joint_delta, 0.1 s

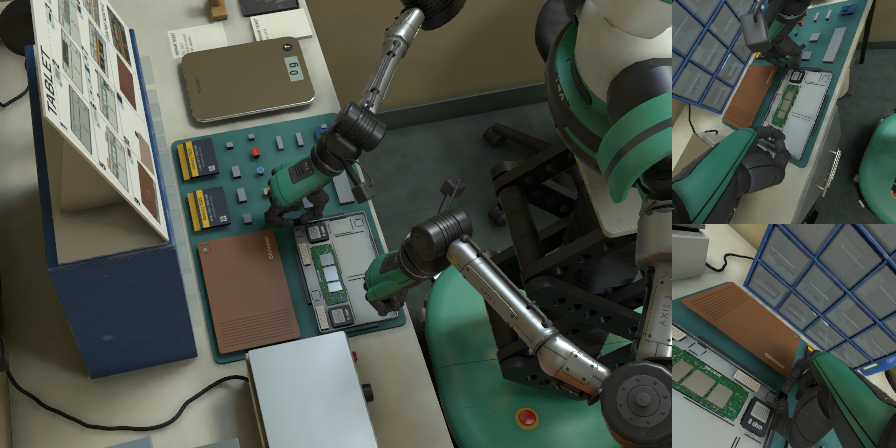R joints 49 30 -65 105 17 -77 60, 506 -36 21, 0 -1 -100, 100 9 0, 2, tips 18 34 107, 18 58 109, 7 44 65, -10 43 57, -21 41 52. L joints 54 65 -64 132 57 -76 35, 366 167 73, -29 16 -95, -83 45 33, 0, tips 32 -78 94, 29 -110 121, 5 -41 64, -10 -38 59, -22 -37 55. Torso joints 228. Base. Camera 603 914 1370, -10 -57 -82, -99 15 1

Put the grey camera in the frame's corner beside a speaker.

R497488493495489498514498t501505498i501496497m500500501r500500500l500499501 L501498500499501498500500t500500500i500500500m500500500r500501500l501500500 B500500500
